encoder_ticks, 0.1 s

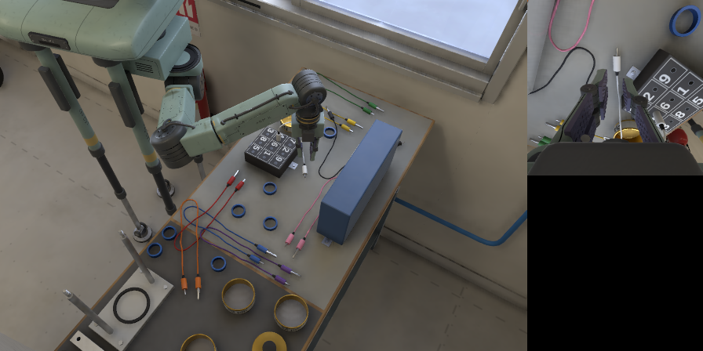R joints 73 106 -69 103 111 -104 110, 662 -137 984, 2 2 -100, -96 -28 -3, 21. Torso joints 590. Base. Camera 808 -895 1963, -20 54 -82, 95 31 -3
2875,3254,1262,3217,3313,864,3296,21,590,0,0,2048

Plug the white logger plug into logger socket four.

2864,3243,1237,3229,3291,864,3287,21,590,0,0,2048
